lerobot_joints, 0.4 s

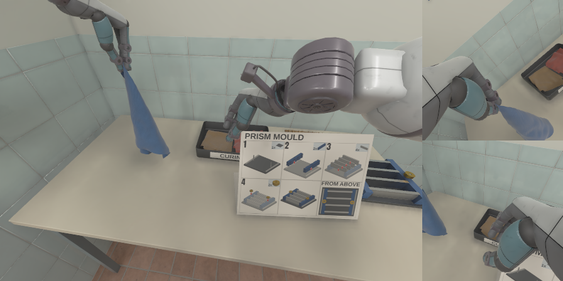R joints 125 51 -90 135 62 -66 98, 591 -10 312, 1 43 -91, 100 4 3, 32, tips 21 31 153, 30 84 154, 6 84 154. L joints 130 67 -78 111 84 -79 32, 693 312 450, 5 1 -100, -97 24 -5, 0, tips 19 -50 154, 32 -60 154, 6 -62 155. Torso joints 462. Base. Head 6 40. Camera 210 8 590, 76 7 -64, 10 -100 0
{"right_j1.pos": 125.1, "right_j2.pos": 51.2, "right_j3.pos": -89.6, "right_j4.pos": 134.6, "right_j5.pos": 61.9, "right_j6.pos": -65.8, "right_j7.pos": 97.6, "right_grip.pos": 27, "right_thumb_x.pos": 21.4, "right_thumb_y.pos": 31.5, "right_thumb_z.pos": 153.1, "right_index_x.pos": 29.7, "right_index_y.pos": 84.0, "right_index_z.pos": 154.4, "right_middle_x.pos": 5.7, "right_middle_y.pos": 84.3, "right_middle_z.pos": 154.1, "left_j1.pos": 130.3, "left_j2.pos": 66.6, "left_j3.pos": -77.6, "left_j4.pos": 110.8, "left_j5.pos": 83.8, "left_j6.pos": -79.1, "left_j7.pos": 31.6, "left_grip.pos": 0, "left_thumb_x.pos": 18.9, "left_thumb_y.pos": -49.7, "left_thumb_z.pos": 153.5, "left_index_x.pos": 32.5, "left_index_y.pos": -60.3, "left_index_z.pos": 154.3, "left_middle_x.pos": 5.8, "left_middle_y.pos": -62.2, "left_middle_z.pos": 155.5, "t1.pos": 461.5, "forward.pos": 0.0, "left.pos": 0.0, "turn_left.pos": 0.0, "pan.pos": 5.6, "tilt.pos": 40.1}

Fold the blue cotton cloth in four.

{"right_j1.pos": 121.4, "right_j2.pos": 46.9, "right_j3.pos": -88.3, "right_j4.pos": 134.9, "right_j5.pos": 53.8, "right_j6.pos": -70.2, "right_j7.pos": 115.4, "right_grip.pos": 27, "right_thumb_x.pos": 21.5, "right_thumb_y.pos": 31.4, "right_thumb_z.pos": 153.1, "right_index_x.pos": 29.7, "right_index_y.pos": 84.0, "right_index_z.pos": 154.3, "right_middle_x.pos": 5.7, "right_middle_y.pos": 84.3, "right_middle_z.pos": 154.1, "left_j1.pos": 129.4, "left_j2.pos": 67.8, "left_j3.pos": -76.8, "left_j4.pos": 108.4, "left_j5.pos": 91.7, "left_j6.pos": -74.4, "left_j7.pos": 15.7, "left_grip.pos": 0, "left_thumb_x.pos": 24.4, "left_thumb_y.pos": -78.6, "left_thumb_z.pos": 141.9, "left_index_x.pos": 28.1, "left_index_y.pos": -43.6, "left_index_z.pos": 146.5, "left_middle_x.pos": 6.7, "left_middle_y.pos": -52.0, "left_middle_z.pos": 150.4, "t1.pos": 459.5, "forward.pos": 0.1, "left.pos": 0.0, "turn_left.pos": 0.0, "pan.pos": 5.6, "tilt.pos": 40.1}
